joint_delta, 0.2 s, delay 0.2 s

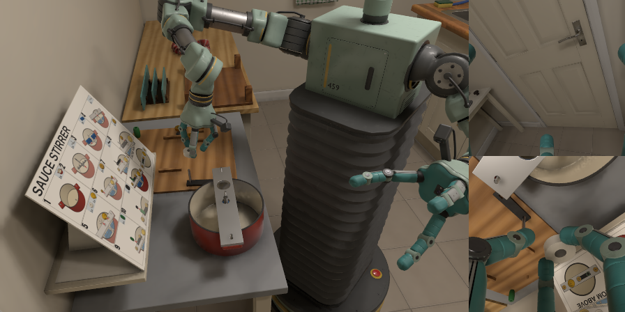R joints 115 48 -118 122 -119 94 -113, 445 -263 215, 13 -13 -98, 90 -40 18, 31, tips 0 -22 147, 21 11 147, -22 11 147. L joints 19 49 7 139 64 -68 136, 518 287 394, 94 -34 -7, -33 -94 7, 142, tips 0 82 147, 71 -41 147, -71 -41 147. Torso joints 401. Base. Camera 926 350 788, -57 -54 -62, -67 74 -3

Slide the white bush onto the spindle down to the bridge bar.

R469357562472534505577485t500500500i488498496m512499496 L501501500500501500500500 B500500500
